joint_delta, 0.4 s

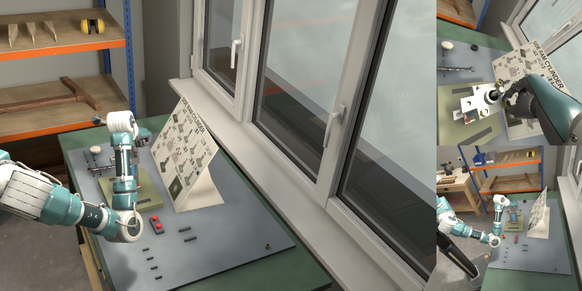R joints 38 20 -14 115 23 -105 18, 565 -149 1007, 5 0 -100, 100 9 5, 0, tips 7 41 124, 24 56 126, 7 45 70, -10 41 62, -22 41 56. Torso joints 696. Base. Camera -525 -883 1920, 77 30 -56, 40 -92 6

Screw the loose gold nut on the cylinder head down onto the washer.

R500500500500500500500501t510508498i496492496m500500499r500500499l501500499 B500500500
